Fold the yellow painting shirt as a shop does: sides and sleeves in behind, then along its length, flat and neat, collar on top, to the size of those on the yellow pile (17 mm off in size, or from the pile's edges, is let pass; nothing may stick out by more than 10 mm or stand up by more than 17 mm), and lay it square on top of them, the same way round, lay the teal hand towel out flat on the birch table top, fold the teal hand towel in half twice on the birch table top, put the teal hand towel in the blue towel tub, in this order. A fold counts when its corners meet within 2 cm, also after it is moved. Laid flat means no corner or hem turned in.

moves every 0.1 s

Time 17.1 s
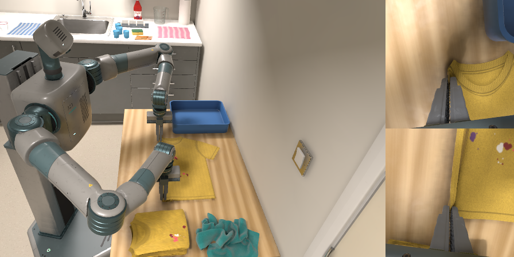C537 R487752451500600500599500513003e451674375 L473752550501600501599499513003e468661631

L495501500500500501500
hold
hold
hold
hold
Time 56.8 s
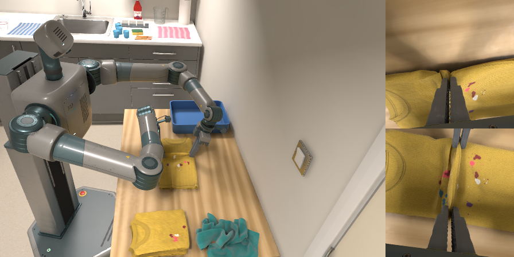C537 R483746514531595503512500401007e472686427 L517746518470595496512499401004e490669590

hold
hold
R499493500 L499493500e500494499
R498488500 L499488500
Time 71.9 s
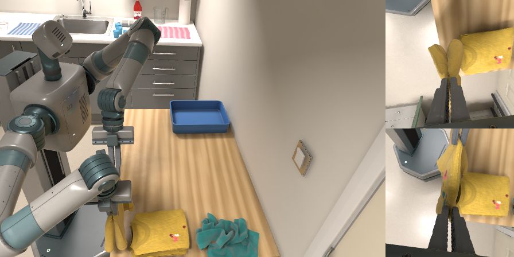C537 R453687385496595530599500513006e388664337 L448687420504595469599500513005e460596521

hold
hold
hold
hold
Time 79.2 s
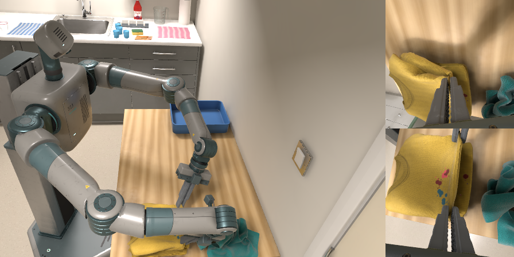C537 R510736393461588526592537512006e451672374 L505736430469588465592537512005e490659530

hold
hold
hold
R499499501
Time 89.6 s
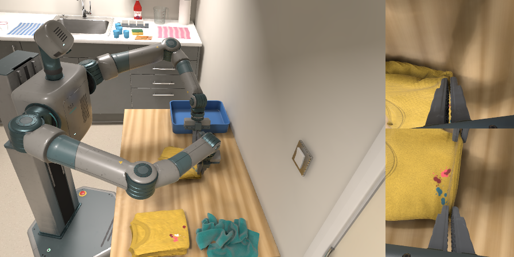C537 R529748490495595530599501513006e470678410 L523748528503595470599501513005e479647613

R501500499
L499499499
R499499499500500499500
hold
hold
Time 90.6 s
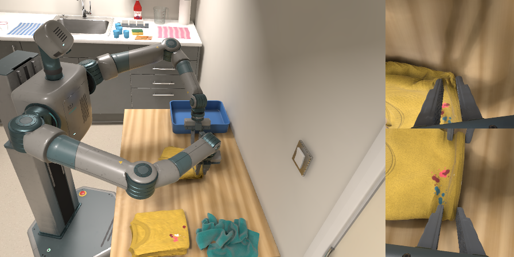C537 R529748490496595530599500513025e470678411 L524748528504595470599500513025e479647613

R503498500500500500515 L503498500500500500515
R504497500 L504497500
R505497501500500500515 L505497500500500500515
R505496501 L505496500
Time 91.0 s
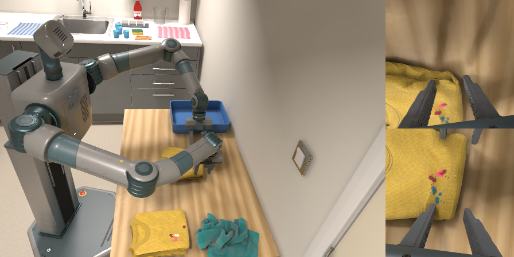C537 R531748490496595530599500513055e471678413 L526748528504595470599500513055e480647613

R504496500 L504496500
R502494498 L502494501
R501492496 L500492502
R499489495 L498489504
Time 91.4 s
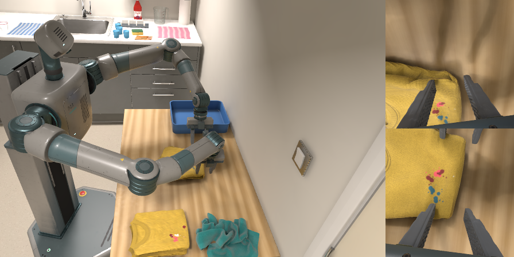C537 R532746490496595530599500513055e471677413 L527746529504595469599500513055e479647613

R498486494501500500496 L496486505500500500497e496492504
R497482492 L495482506
R496478491 L494478506
R495473490 L493473507
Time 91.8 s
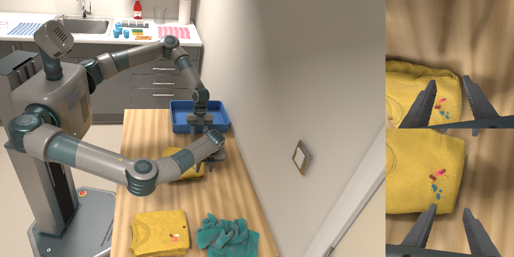C537 R532741488496595531599500513051e471674411 L526741531504595469599500513052e477643616

R495472490 L492472507
R496479492 L494478505
L496488502
hold
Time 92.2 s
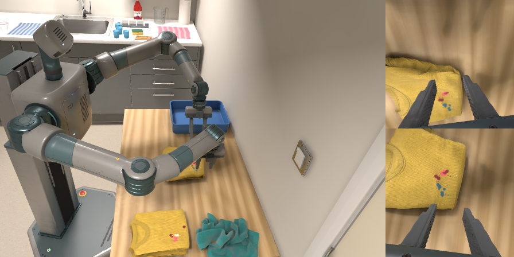C537 R531734485496595531599500513051e470670408 L524734533504595469599500513052e474640619

hold
hold
hold
hold
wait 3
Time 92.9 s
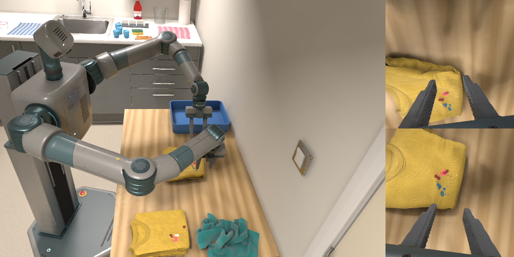C537 R531734485496595531599500513051e470670408 L524734533504595469599500513052e474640619

R497496488500505501497 L496497493501494502497
R495494477500510503497 L493495487501488503500
R493492468500514505500 L490494482501484504500
R492492466501515506500e490494474 L489494480501482505500
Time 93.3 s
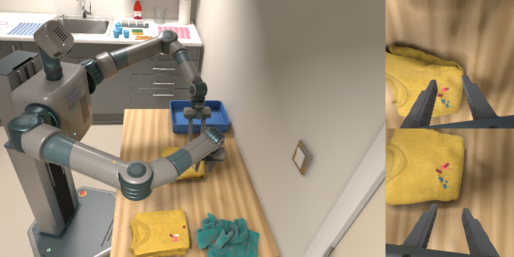C537 R529732478496595531600504501048e468669402 L522732529504596471596504526049e475638616

R493493468501515506500e490496476 L489495481501482505500
R493493469501515506500 L489496481501482505500
R492494471501515506500 L488497481501482505500
R491495472501516506500 L489497480500482505500
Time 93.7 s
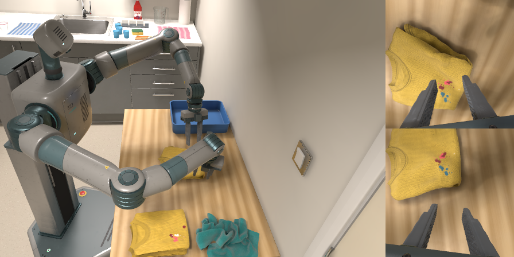C537 R527730468495594534598511483048e464668393 L518731523505596473588509547049e478633611

R491496474501516506500 L488497480500483505500
R491496476500515506500 L488498480501483506500
R491496479500515506500 L488498479501482506500
R490496481500515506497 L488499479501482505497
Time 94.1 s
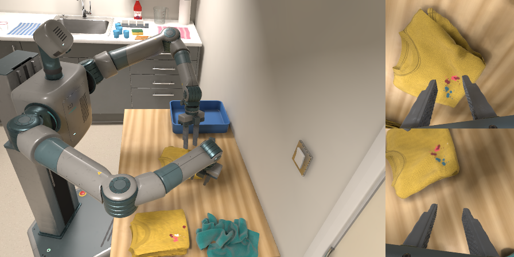C537 R524729460495593535592518465048e459667386 L514731515504597475575514565047e480630604

R489497484501515506500 L487499479500482505500
R489498486501516506500 L487499479500483505500
R488499488501517507500 L487499479501482505500e508501481
R488499490501517508500 L487499478501482504500e509507482
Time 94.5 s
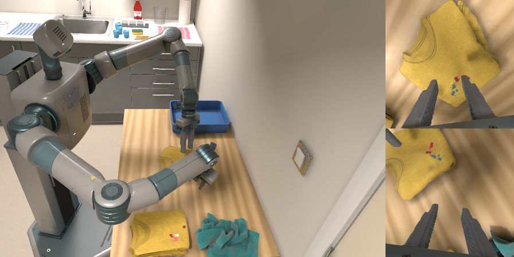C537 R520729455495593537582526448045e455667380 L510731508503597477558517579046e482627597

R488500491501518509500 L487501478501482504500e508504481
R487500492501518509497 L487501478501482504497e508500477
R487500492501519509500 L487502478501482504500e507496474
R486500492501518509500 L486502477501482504500e507495472
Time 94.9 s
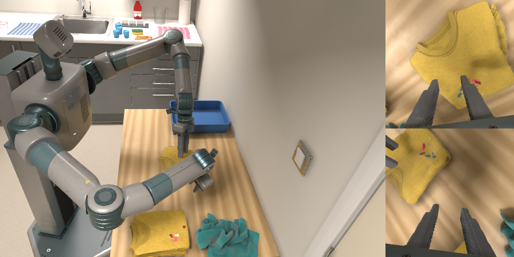C537 R516729452494591540565534432042e452668375 L506732500503598479539518590043e484627589

R487501493501518509500 L486504477501482504500e506495471
R487502494501518509500 L486504476501482504500
R486503495501519509500 L486505476501482504500
R486503494500519509500e490500489 L485505476500482504497
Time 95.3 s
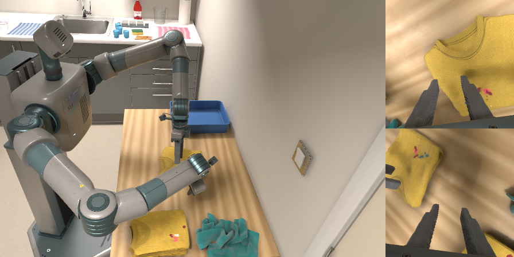C537 R512730450493590543544541420042e448668371 L501734492503598481517518597043e485625579

R486503495501519509500e490498489 L485506476500482504500
R486503496501518509497e491499490 L484507476501482504500
R485505497501518509500 L485508476501482504500
R486504498501517508500 L486506476501483503500
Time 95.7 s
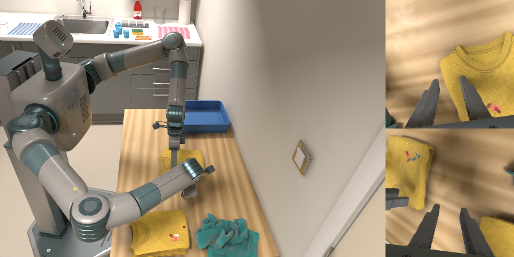C537 R507732448493589546521546414039e444668366 L496736484502598483495517598040e486623568

R490502499500512506500 L490503484500488502500
R495500501500506503500 L494501492
R498500501 L497500499
hold
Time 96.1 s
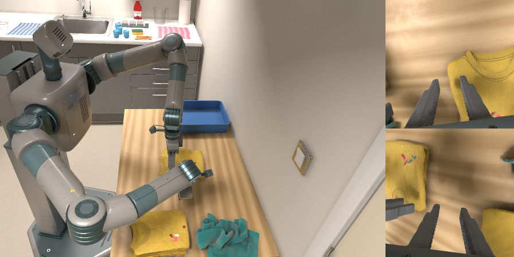C537 R505732448494588547512547413039e442668365 L494737480502599483487517598040e486623562

hold
hold
hold
hold
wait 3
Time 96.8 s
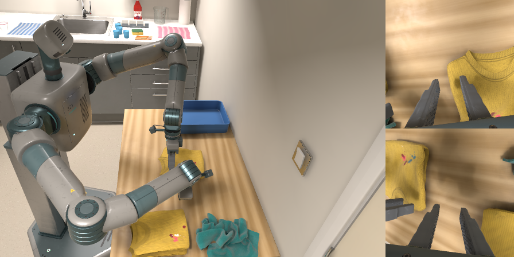C537 R505732448494588547512547413039e442668365 L494737480502598483487517598040e486623562

R499498502 L500500502
R499498503 L500500503
hold
hold
hold
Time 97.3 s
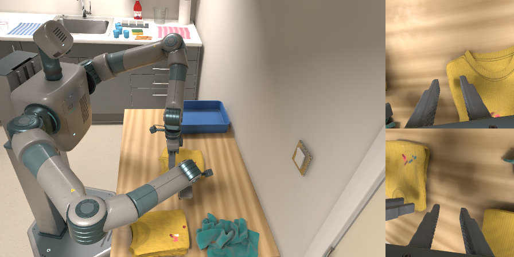C537 R505732448494588546512547413039e442668365 L494737481502598483487517598040e486623563

hold
L498507498501500500500
L496515496503500500500
L495521494504500501500
L496522495504500501500
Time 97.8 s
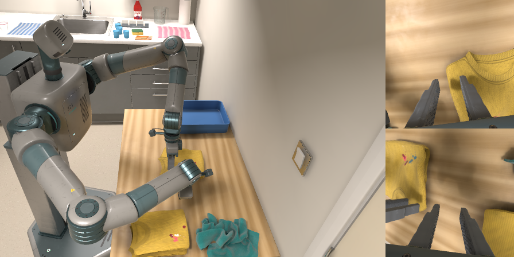C537 R505732448494588546512547413039e442668365 L493741479502599485487515598040e487625559

L496521497504500501500
L497518499503500500500
R499499501 L497516499503500500500
L497514500e505516493
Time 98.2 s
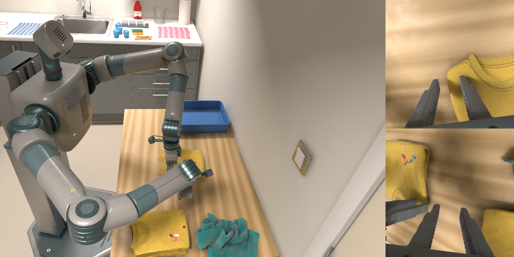C537 R505732448494588546512547413039e442668365 L492749478501599490487510599040e488630553

L498513500e506519499
L499511501501500500500e506520502
hold
L499503501
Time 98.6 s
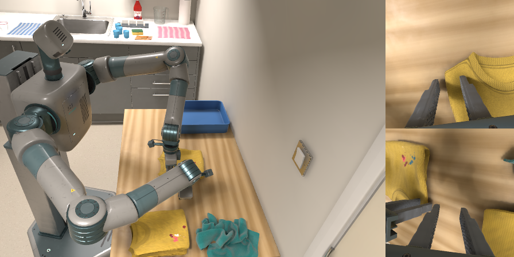C537 R505732448494588546512547413039e442668365 L492752478501600492487508599040e490635553

L499502501
hold
hold
L499502502499500500495
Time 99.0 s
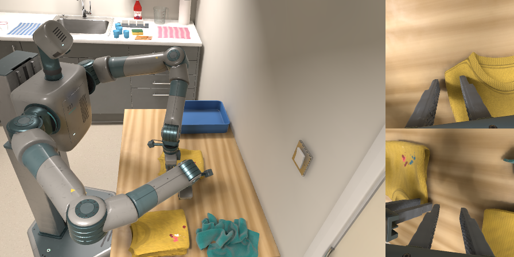C537 R505732448494588547512547413039e442668365 L492752478501600492487508599038e490635552

L499502503499500500490
L498502504
L498502504500500500495
L498502505
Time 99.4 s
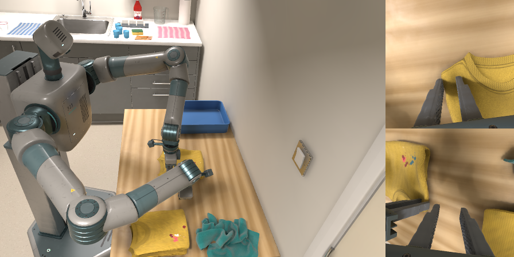C537 R505732448494588546512547413039e442668365 L492752479501600492487508599024e490635553

L498502505500500500495
L498502505
L498502505499500500495
L498502506
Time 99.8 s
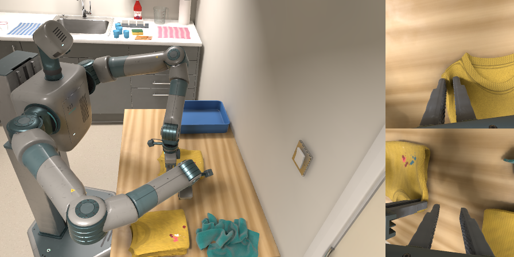C537 R505732448494588547512547413039e442668365 L492753480501600492487508599014e490634554

L498502505499500500495
L498502506
L498502505500500500495
L498502506
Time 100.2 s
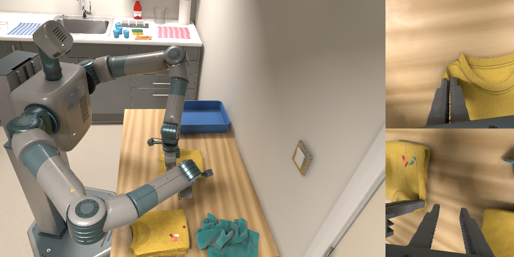C537 R505732448494588547512547413039e442668365 L492753482501600492487508599003e490634555

L499502505
hold
hold
L499502503500500501490
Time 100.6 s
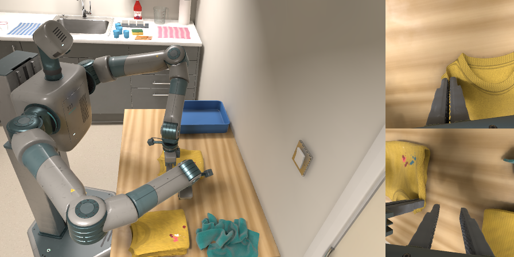C537 R505732448494588547512547413039e442668365 L492753482501600492487508599003e490634556

hold
hold
hold
L500492504499502499500
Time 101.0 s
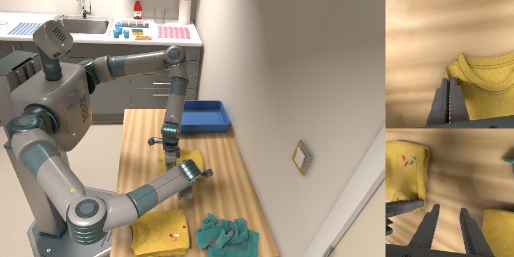C537 R505732448494588547512547413039e442668365 L492753482501600492487508599003e490634556

L502482506498503499500
L504475508497505499500
L505472510497505499500
L505473511497505499500
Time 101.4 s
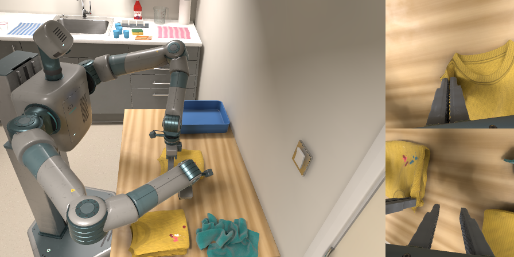C537 R505732448494588546512547413039e442668365 L493745485502599488492512599003e489630562

L506475512497505499500
L507477513497508498500
L508479514496511497500
L508480515496513497500
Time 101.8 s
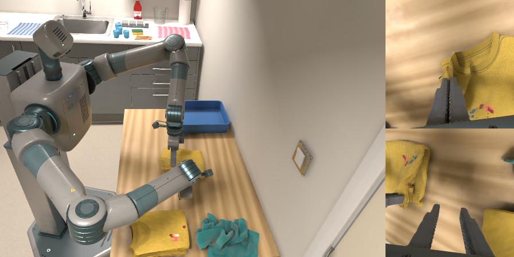C537 R505732448494588547512547413039e442668365 L496737489503599484503516599003e487627571

L509480516496514496500
L509481518496514496500
L509482519496514496500e492499533
L510483521496514496500e492501534
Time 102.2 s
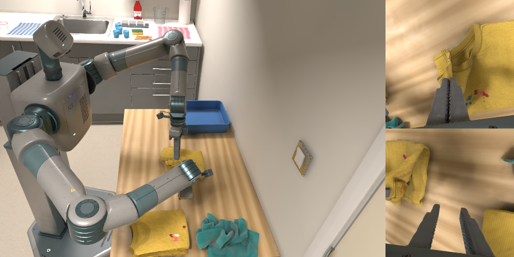C537 R505732448494588547512547413039e442668365 L500731495504598479520520596003e485626583

L511484523496514496500e491503535
L511484524496514496500
L511486526496514496500
L512487527496514496500
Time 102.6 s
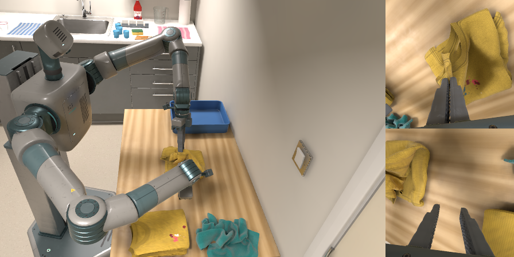C537 R505732448494588547512547413039e442668365 L504726503504596473537523590003e482627596

L511489527496514497500
L508493519497510498500
L504496510
hold
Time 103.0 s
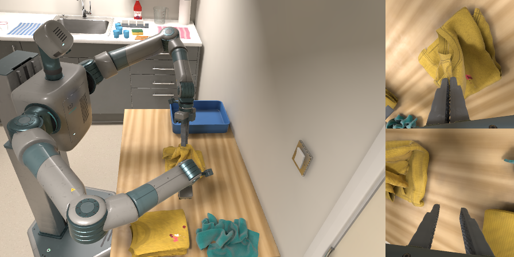C537 R505732449494588546512547412039e442668365 L507724509503595470547525585003e479630605

L499499500500500499500
hold
hold
L499499500
hold
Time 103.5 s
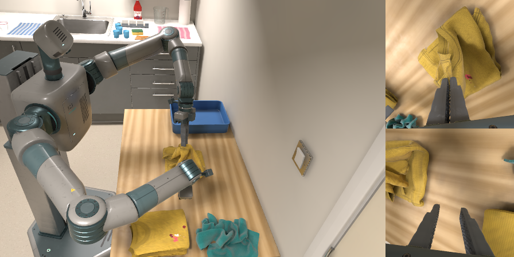C537 R505732448494588546512547412039e442668365 L507724509504595470547525585003e479630606

hold
R492501513497501498500
R486502526494501496503
R481503536491501494500
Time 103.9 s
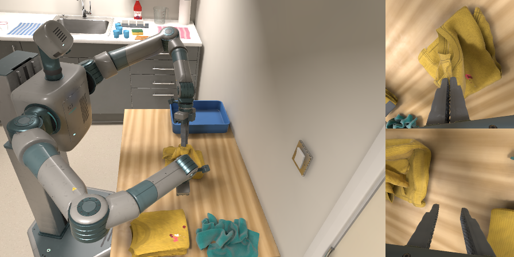C537 R503733453496590543512543410042e443667366 L507724509504595470547525585003e479630606

R481503537490501494500
R481505535490501494500
R483506533491501494500
R485507529491501494500
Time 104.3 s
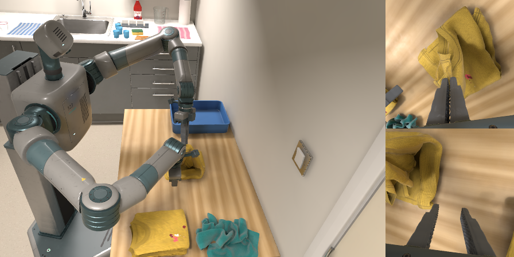C537 R497735466503595531514531406042e449663372 L507724509504595470547525585003e479630606

R487507527491501494503
R489508524491501494500
R490508521491501494500
R492509518492501495500
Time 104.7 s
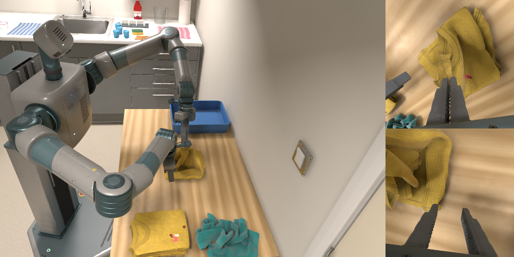C537 R494738474510597520514519403045e456661381 L507724509504595470547525585003e479630605

R493510517493501496500 L499499500
R494511516493501497500e516498527
R494513515494500497500e515499528
R495513514494500497500
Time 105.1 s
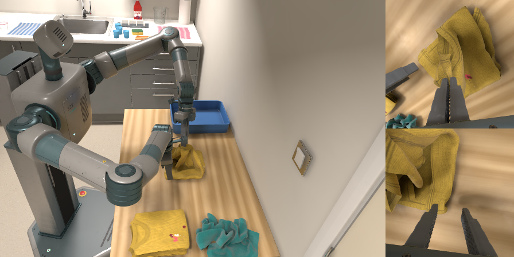C537 R492743480514598512514510402045e462660390 L507724509504595470547525585003e479630606

R496514511494500498500
R497514508494501498500
R498515505494501498500
R498515502495500498500
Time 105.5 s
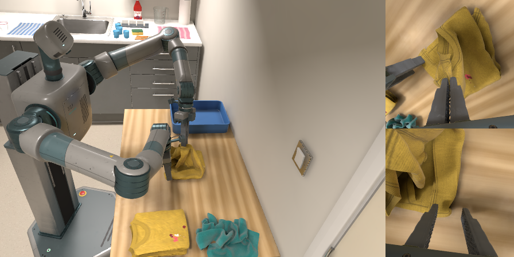C537 R492748483516599505513503401045e466661397 L507724509504595470547525585003e479630606

R499515501
R499515500498500499500
R499515499
R499510499
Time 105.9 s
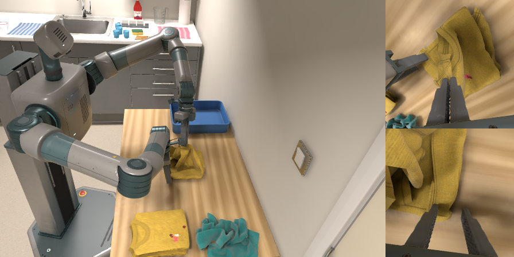C537 R492753483517599502513500401045e467664400 L507724509504595470547525585003e479630606

hold
hold
R499501500500500500495
R499501501500500500490
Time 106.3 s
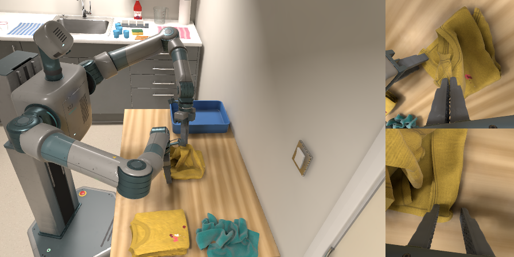C537 R492754483517598503513500401035e467665400 L507724509504595470547525585003e479630606

R498501502
R498501502499500500495
R498501502
R498501502499500500495
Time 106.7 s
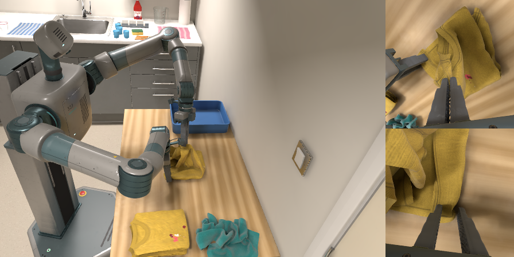C537 R491754484517598502513500401025e467665401 L507724509504595470547525585003e479630606

R498501503
R498501503500500500494
R498501503
R498501503500500500495
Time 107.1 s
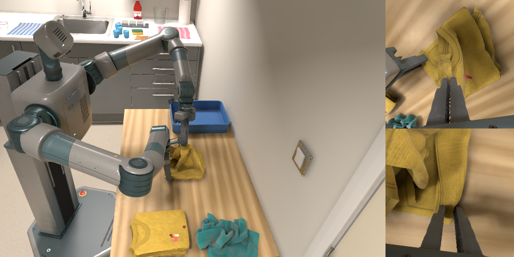C537 R491754485517598502513500401014e468665402 L507724509504595470547525585003e479630606

R498501503
R498501503500500500495
R498501503
R498501503500500500495
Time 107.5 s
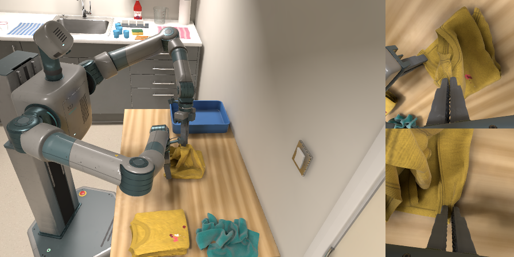C537 R491754486517598502513500401004e468665403 L507724509504595470547525585003e479630606

hold
R498501502
hold
hold
hold
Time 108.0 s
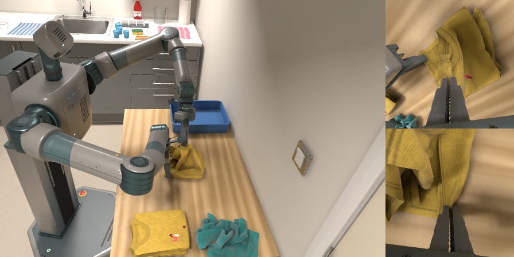C537 R491754486517598502513500401004e469665404 L507724509504595470547525585003e479630606

R500491498500496500500 L500496502501502500500
R501482496499492500500 L500493504502504499500
R503473494498489500500 L501491506502505499500
R504470493498489500500e497475494 L501490508502506499500
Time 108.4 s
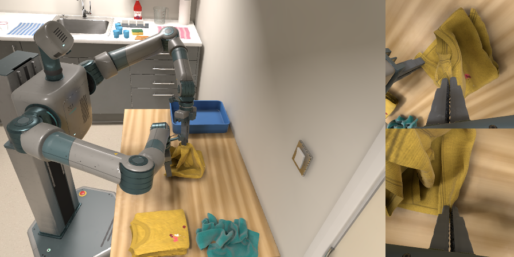C537 R492749485517598502520499402004e468662402 L508722511504596471550523584003e478630606

R505470493498489500500 L501489508502506499500
R507470493498489500500 L501489509503506499500
R508471493498489500500 L502489509503506498500
R508471492498489500500 L502489509503506498500
